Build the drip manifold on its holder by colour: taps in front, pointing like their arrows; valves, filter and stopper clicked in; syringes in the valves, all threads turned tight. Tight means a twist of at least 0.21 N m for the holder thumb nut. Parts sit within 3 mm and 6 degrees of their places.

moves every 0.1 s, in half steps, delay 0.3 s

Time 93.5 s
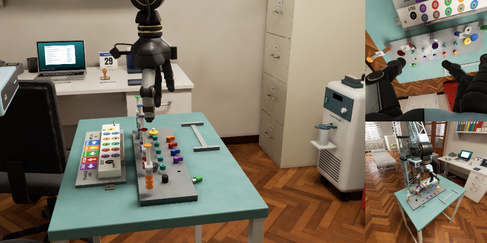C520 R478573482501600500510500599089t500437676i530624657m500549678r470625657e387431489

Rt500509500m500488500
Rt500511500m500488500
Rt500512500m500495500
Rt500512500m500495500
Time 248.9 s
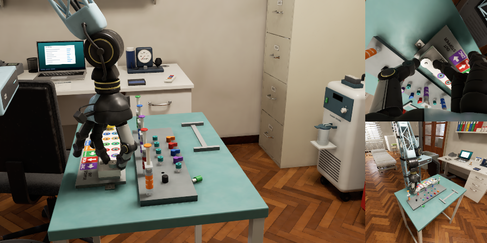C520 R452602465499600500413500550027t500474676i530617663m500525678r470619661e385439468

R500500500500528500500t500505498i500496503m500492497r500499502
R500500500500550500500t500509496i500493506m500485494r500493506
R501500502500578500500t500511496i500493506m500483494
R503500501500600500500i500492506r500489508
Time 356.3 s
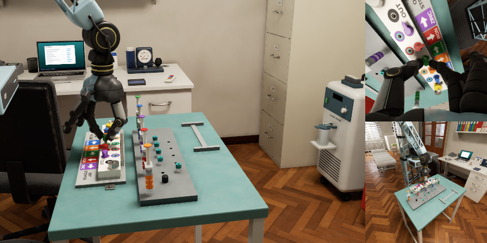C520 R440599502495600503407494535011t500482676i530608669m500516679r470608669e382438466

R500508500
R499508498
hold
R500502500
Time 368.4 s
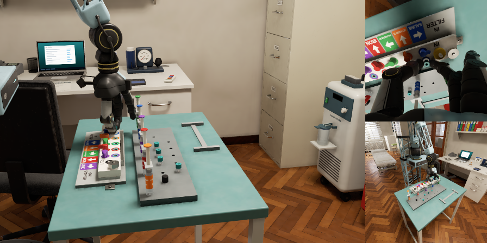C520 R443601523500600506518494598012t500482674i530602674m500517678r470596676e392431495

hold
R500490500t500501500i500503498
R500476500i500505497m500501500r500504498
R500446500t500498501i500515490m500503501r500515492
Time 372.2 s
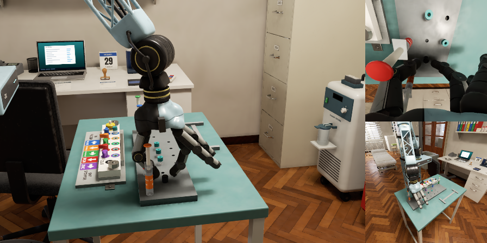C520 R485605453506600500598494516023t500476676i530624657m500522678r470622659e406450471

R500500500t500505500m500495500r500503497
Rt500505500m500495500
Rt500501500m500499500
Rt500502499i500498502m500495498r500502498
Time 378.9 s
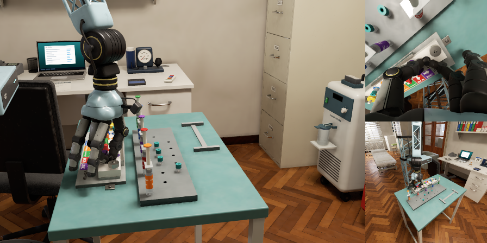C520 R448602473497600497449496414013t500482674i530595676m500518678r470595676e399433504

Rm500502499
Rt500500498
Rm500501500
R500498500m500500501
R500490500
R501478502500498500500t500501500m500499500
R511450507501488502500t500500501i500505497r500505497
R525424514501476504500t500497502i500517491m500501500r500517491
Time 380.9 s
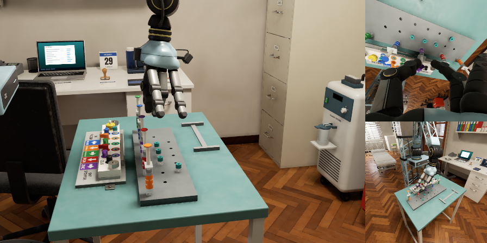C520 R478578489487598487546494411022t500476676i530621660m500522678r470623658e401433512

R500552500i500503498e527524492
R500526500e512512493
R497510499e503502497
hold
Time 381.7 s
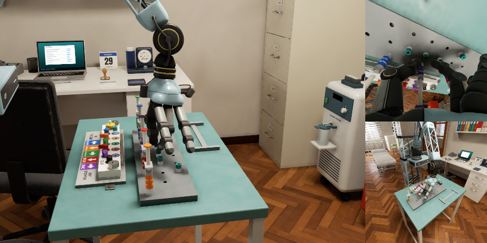C520 R479601490487598486550494414022t500476676i530625657m500522678r470624658e415444510

R502508499
R502516499
R502522499
R500522500
R500518500t500502500m500499500
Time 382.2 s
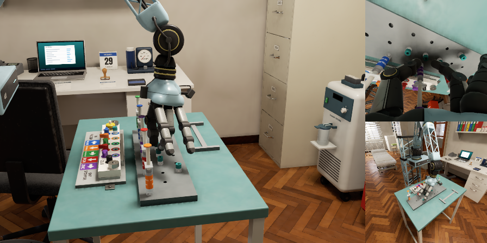C520 R479601490487598486550494414022t500476676i530625657m500522678r470624658e415444510

Rt500505500m500496500
R500502500
Rt500505500m500496500
Rt500505500m500496500
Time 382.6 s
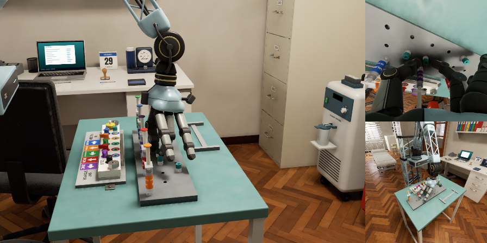C520 R479606490487598486550494414021t500477676i530625657m500521678r470624658e418447510

Rt500505500m500496500
Rt500501500m500501500
Rt500502499i500497502m500496499r500499500
Ri500493506m500495498r500496503
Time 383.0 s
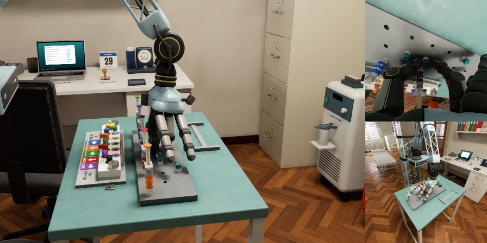C520 R479606490487598486550494414012t500482676i530625657m500517678r470624658e418447510

R500492500t500503499i500493506m500494498r500495504
R500478500i500494505r500497502
R500450500t500504499i500492506
R498424501500502500500i500492506r500502499
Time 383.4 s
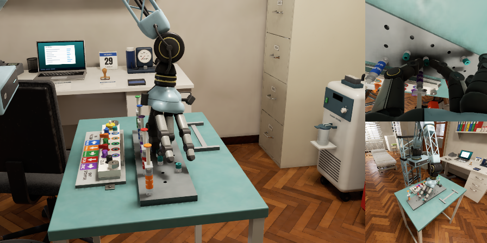C520 R479606490487598486550494414011t500483676i530620660m500517678r470618663e418446510

R494404502500510500500i500493505
R489398504500520500500
R478398508501530502500e437454509
R465400515501538502500i500498501r500499500e433456510
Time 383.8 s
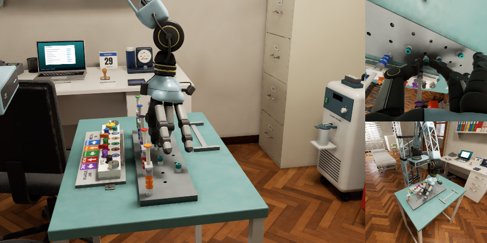C520 R479596490488598486550494413010t500483676i530613666m500517678r470612668e412442511

R451410518501542502500
R439428525501542502500r500498502
R430464529501538502500r500495504
R427502527501532502500
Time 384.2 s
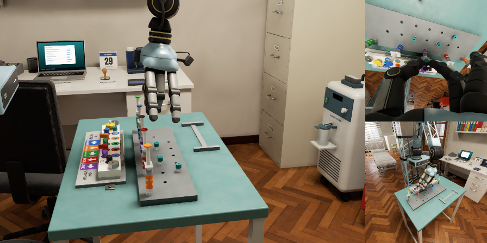C520 R474572492485598489527494404010t500483676i530608669m500517678r470614665e395429514

R430542529501520502500r500499500
R435570526
R446590520501502502500r500502499
R459598515r500497502
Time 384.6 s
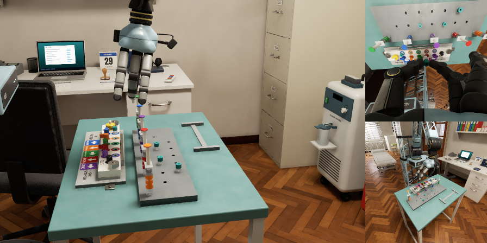C520 R461566498483598493504494400010t500483676i530607670m500517678r470611668e385424517

R476592511r500497502
R486578507r500501499
R493550503r500500499e534520494
R497526499e517510494
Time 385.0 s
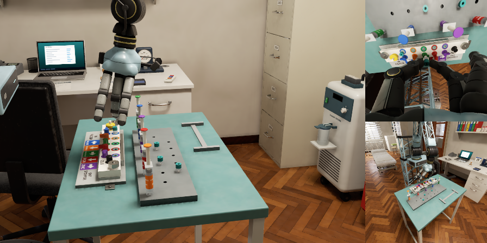C520 R448586503482598494500494400010t500483676i530607670m500517678r470610669e393428518

R499508498r500497501e505502496
Re502500499
hold
hold
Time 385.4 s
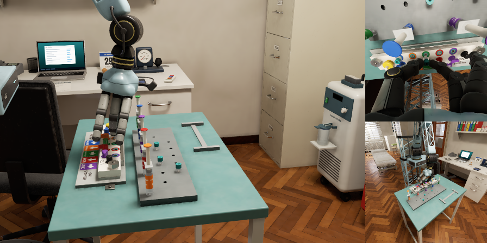C520 R447595503482598494500494400010t500483676i530607670m500517678r470609668e398431517

hold
R501504502496500501500
R501508504494500500500
R501510504
R498508501498500501500
R497510497
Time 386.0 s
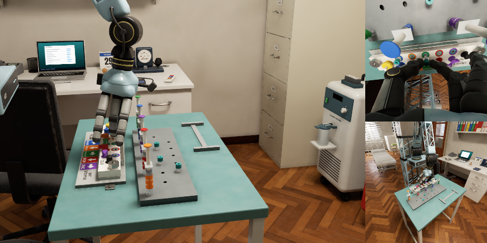C520 R447596503482598494500493400010t500483676i530607670m500517678r470607669e398431517

R496510500
R496508501
R500506500
hold
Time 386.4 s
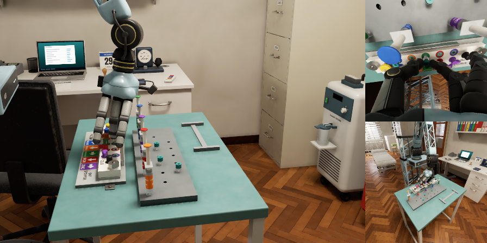C520 R447598503481598491500491400010t500483676i530607670m500517678r470607669e400432519

hold
hold
R500508500t500506497i500502499m500491497r500502500
R502514499t500516493m500476490
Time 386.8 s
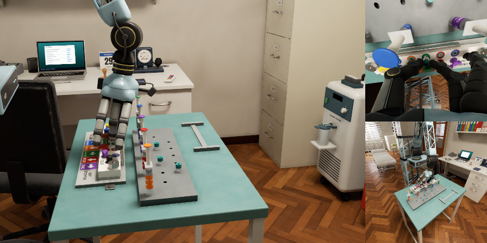C520 R447599503481598491500491400010t500483676i530607670m500517678r470607669e401432519

R500516500t500526486i500499501m500461478r500498501
R500516500t500530483i500494503m500454471r500495503
R498518501i500493504r500494503
R498520501t500528485i500493504r500492504
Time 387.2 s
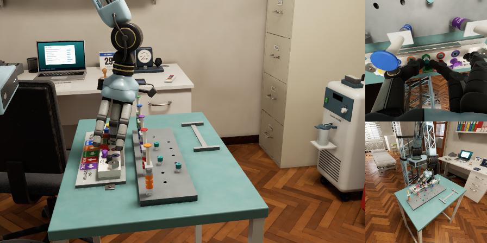C520 R447600503482598491500491400008t500485675i530609669m500516677r470610669e402433519

R497522499i500493504m500454471r500493504
R499522498i500494503r500493504
R499522498
R499522498
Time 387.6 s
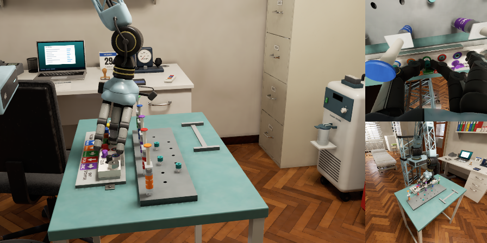C520 R447602504482598491500491400006t500487673i530603673m500517678r470603672e404434519

Ri500497501r500498500
hold
R499520498
R499506498
R499492498t500520490m500463480
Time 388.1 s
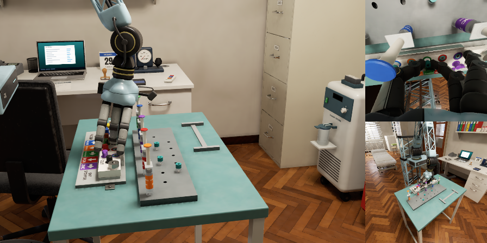C520 R447603504482598492501492400006t500488673i530595676m500517678r470595676e404434519

R500488500t500508497m500486495
Rt500501499m500501500
R500492500t500501499
Rt500500498m500500499
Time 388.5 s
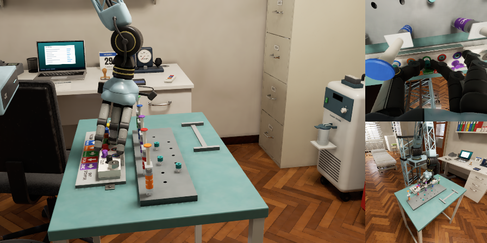C520 R447602503482598492500492400007t500486674i530594676m500517678r470595676e403434519

Rt500500499m500500499
Rt500498499m500502499
Rt500498499m500503499
Rt500498499
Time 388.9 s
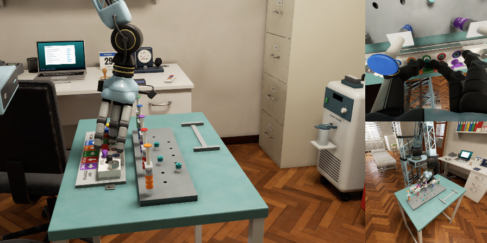C520 R447601504482598491500491400012t500484673i530594676m500520678r470595676e402433519

Ri500502499m500501500r500502499
R500498500t500496502i500515492r500514493
R500490500t500495503i500517491m500500501r500517491
R500476500t500495503i500517490r500520488
R505446496t500496502i500515489r500517488e457476495
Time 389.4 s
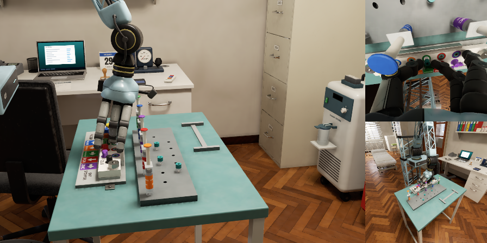C520 R447601504482598491500491400016t500483673i530595676m500522677r470595676e402433519

R515416488499500498500i500513490r500512491e439466491
R539398466500498496500i500510492r500507494
R566396448502496493500
R587414429501496491500t500499500r500502498
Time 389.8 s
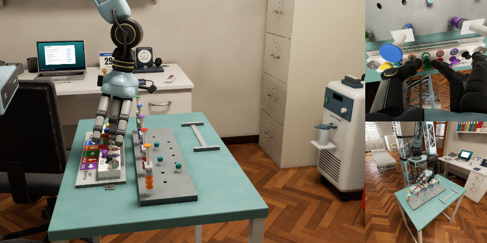C520 R447595503482598491500491400021t500478675i530614665m500522678r470617663e398431519

R596436421503496490500
R600468420502496489500
R600498420502494489500
R596532421501494487500
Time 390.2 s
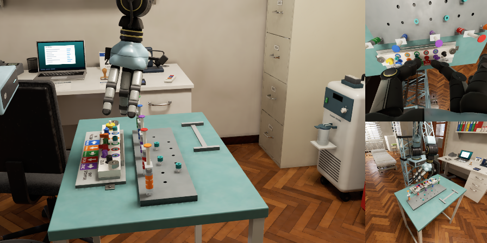C520 R460575493487599491502492400022t500477676i530624658m500522678r470624658e388425516

R593560424501494487500
R577586437500496489500
R554602456499498492500e571562456
R528602479
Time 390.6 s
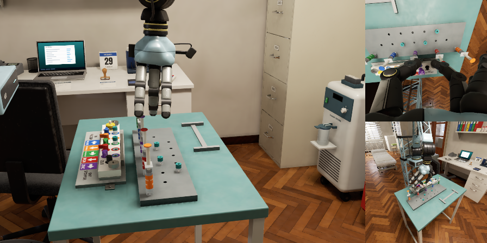C520 R481573477495600493505494400023t500476676i530624657m500522678r470624657e398432508

R510588492
R501560502
R499534503
hold
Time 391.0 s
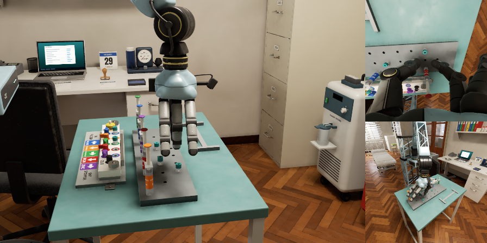C520 R493594467499600494507494400023t500476676i530624657m500522678r470624657e415447499

hold
R500500500
hold
hold
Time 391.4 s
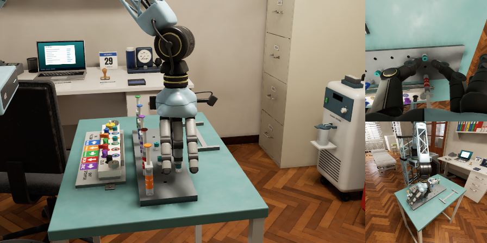C520 R493601467500600493507493400023t500476676i530624657m500522678r470624657e417448498

R501504502502500499500
R501510502
R503518501
R503524501
R501522502
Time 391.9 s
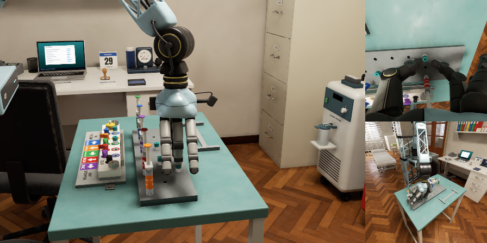C520 R493601467501600494507494400023t500476676i530624657m500522678r470624657e417448498

R500518500t500502500m500498500
Rt500505500m500494500
hold
Rt500505500m500494500
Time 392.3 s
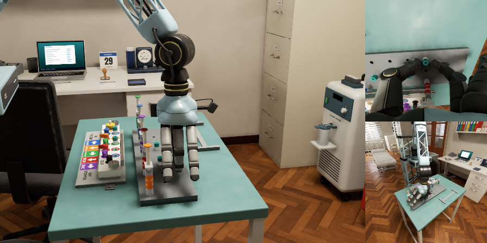C520 R493606467500600494507494400023t500476676i530624657m500522678r470624657e420451497

Rt500505500m500494500
Rt500505500m500494500
Rt500502499i500500501m500496498r500499501
Rt500503498i500494505m500494497r500494505
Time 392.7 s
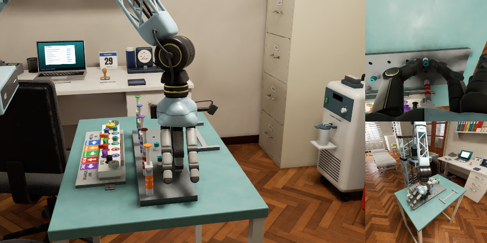C520 R493606467501600494507494400012t500481676i530624657m500516679r470624657e420451497

Ri500493506r500493506
R500492500m500495498r500492506
R500478500i500499501r500492506
R500450500r500492506
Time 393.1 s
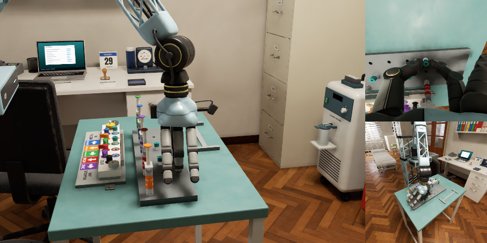C520 R493606467501600494507494400010t500481676i530620661m500515678r470621660e420451497

R498426501
R493406503500498500500i500501499r500495503
R482400504500496500500e441448509
R458398514501492502500e423440512
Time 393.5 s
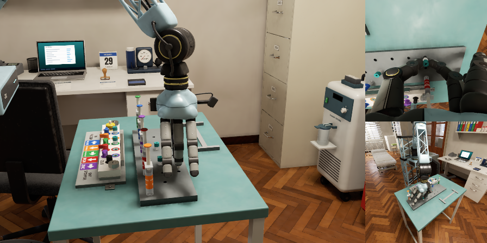C520 R493599467501600494507494400010t500482676i530615665m500515678r470612667e418449498

R433402521501488502500i500498501
R412412529501486502500i500497502
R403428532500484500500i500496503
R399464533501482502500i500496503
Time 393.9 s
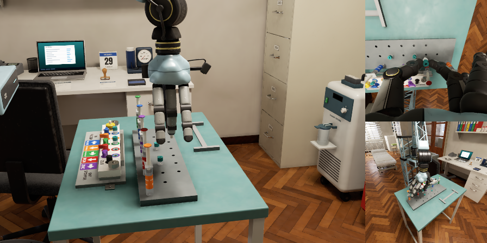C520 R485576470501600494512494401010t500482676i530615665m500515678r470608669e399434502

R400500535501482502500
R406540533501484502500i500499500
R412566529501486502500
R435586520501488502500i500499500
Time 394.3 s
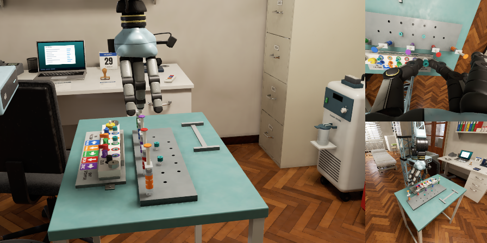C520 R467567476502600494523494403010t500482676i530611668m500515678r470608669e383424507

R462596512501492502500i500498501
R483592506
R495576504
R501548502
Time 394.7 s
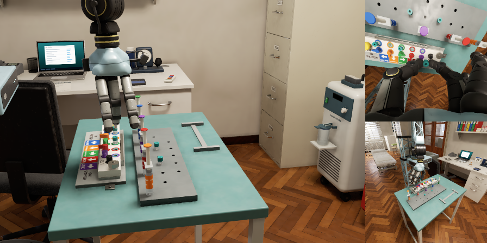C520 R451581481503600494533494406010t500482676i530609668m500515678r470608669e378422509

R500526500
hold
hold
hold
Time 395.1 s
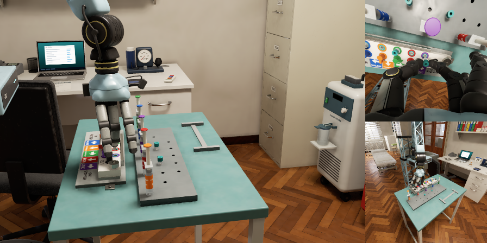C520 R450595482502600495533494406010t500482676i530608669m500515678r470608669e390428505

hold
hold
R503504503496500500500
R504508505494500500500
R504510505
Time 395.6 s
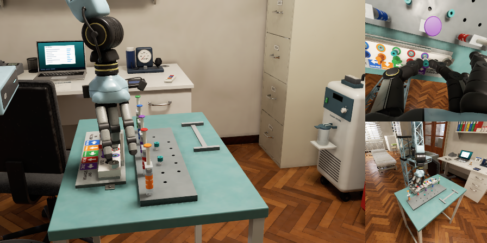C520 R450596482502600495533494406010t500482676i530608669m500515678r470608669e391428505

R500512500497500499500
R497512497e509506495
R496512500
R498508501
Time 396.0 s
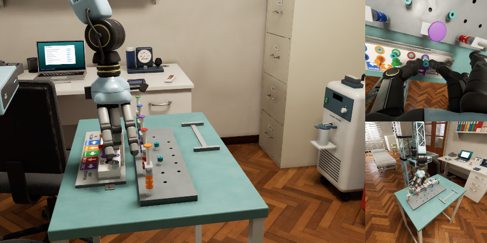C520 R450598482502600492533491406010t500482676i530608669m500515678r470608669e393429507

R500506500
hold
hold
hold
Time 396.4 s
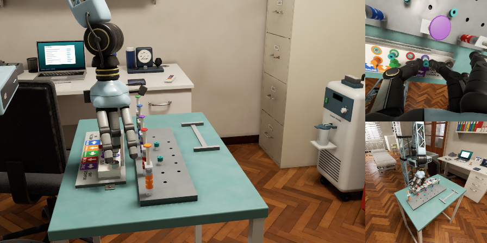C520 R450599482503600491533491406010t500482675i530608669m500515678r470608669e394430507

R500508500t500510497i500501499m500484493r500502499
R501514502t500520491i500500501m500468483r500501500
R501516502t500530484i500496502m500455471r500496503
R500518500t500530484i500492505m500455471r500492505
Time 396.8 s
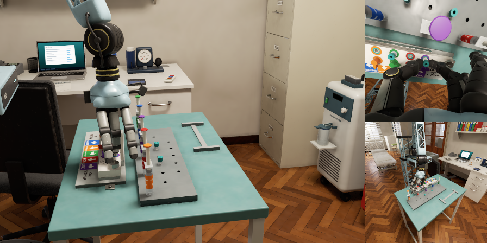C520 R450600482503600491533491406010t500482675i530608669m500515678r470608669e394430507

R500520500i500494504
R498522501i500493504m500455471r500494503
R498526501i500495502r500495502
R498526501i500498501r500495502
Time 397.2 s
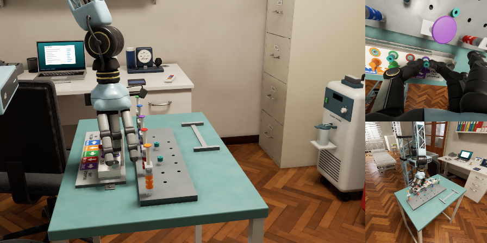C520 R450602483503600491533491406006t500485674i530603673m500514677r470603672e396431506

Ri500497501r500495502
hold
hold
R499506498i500498501
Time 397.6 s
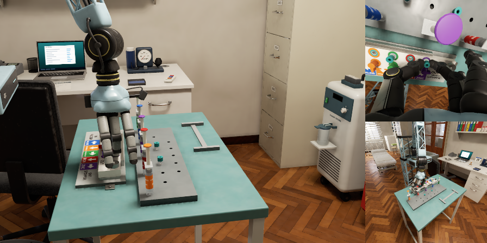C520 R450603483503600491533491406006t500486673i530599675m500515677r470598675e397432506

R499492498t500521490m500463480
R500490500t500508497i500499500m500487495
Rt500501499i500501500m500501500
Rt500501499
Rt500501499
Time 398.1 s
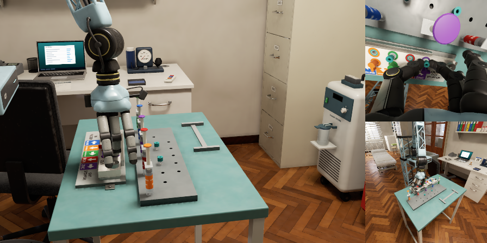C520 R450602482503600491533491406007t500484674i530595676m500514677r470595676e396431506

Rt500500499m500500499
Rt500498499m500502499
hold
Rt500498499
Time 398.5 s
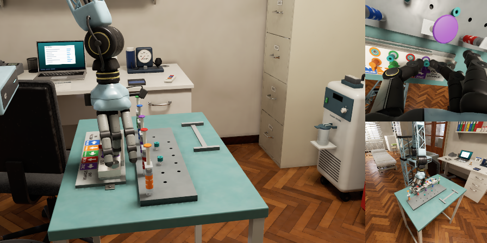C520 R450601483503600491533491406012t500482674i530596676m500517678r470595676e396431507

hold
Rt500498501i500514492m500502501r500514493
R498492501t500497502i500516490m500503501r500520489
R498478501t500497502i500516490r500520488
R500450500t500497501i500515489r500515489
R504424499501500502500t500498501i500513491r500511491
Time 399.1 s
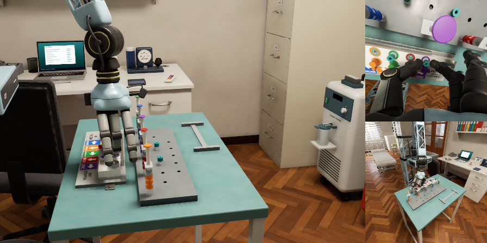C520 R450601483503600491533491406016t500480673i530599675m500519677r470598675e396431507

R515406499500502504500i500509493
R533402496500502506500i500505496
R563410491500504511500r500502498
R589428488499508513500i500501499e533514496
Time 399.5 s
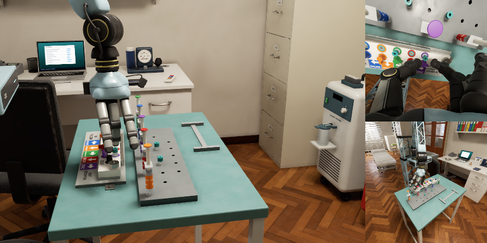C520 R450589482502600491533491406022t500477675i530621660m500522678r470622660e384425510

R606462486497510516500e572536488
R605498484498508518500
R587538487499506515500
R565568491499504509500
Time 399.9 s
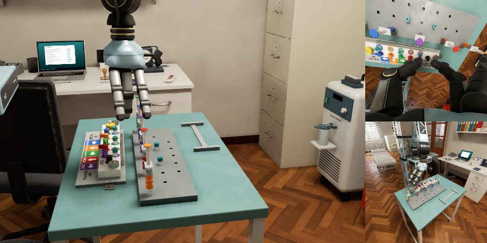C520 R462573481496599491530492405022t500476676i530624657m500522678r470624657e384424511

R535590497498504505500
R515598499
R502594499
R499580498
